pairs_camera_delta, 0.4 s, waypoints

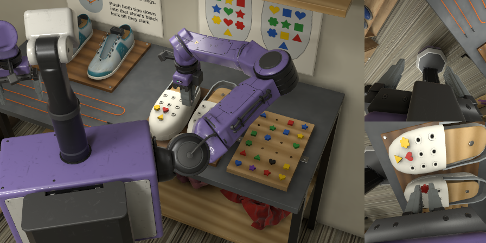R 19 -69 1698, 5 71 70, 44 -64 63, 18. L -456 -71 1554, 4 71 70, 99 -13 8, 94. Base. Camera 1263, -4 -71 -70

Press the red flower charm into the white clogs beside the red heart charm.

R: position x=-48 y=+21 z=+15 rotation rx=+0.1 ry=-0.4 rz=+0.4 grip=-18 | L: position x=+0 y=+0 z=+0 rotation rx=+0.0 ry=+0.0 rz=+0.0 | base forward=+0 left=+0 turn_left=+0.0
